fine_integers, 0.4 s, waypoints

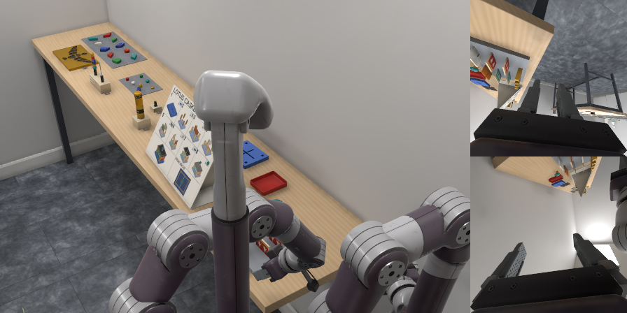R 369 -311 276, 97 24 -7, -24 97 6, 94. L 430 -31 130, 42 53 -74, -78 62 0, 34. Base. Camera -654 -75 1238, 82 8 -56, 9 -100 -2
36877,-31136,27572,-1571,16395,2319,9400,43028,-3117,13037,-10600,22072,4147,3398,0,0,0

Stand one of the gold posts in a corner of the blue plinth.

36903,-31090,27576,-1578,16399,2305,9400,43049,-3077,13026,-10601,22081,4142,3398,1267,7428,-1357
